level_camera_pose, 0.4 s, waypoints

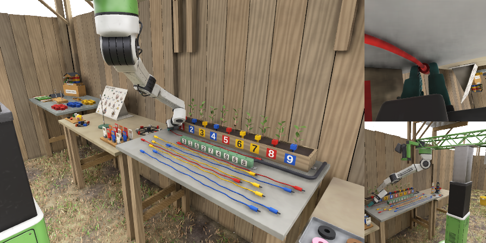R -93 519 1469, -32 62 72, -91 0 -41, 14. Base. Camera 538, 0 30 95, 100 2 0
R477630617468562572409500459014 B500500500

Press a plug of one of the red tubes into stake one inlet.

R477627617468562572409500459000
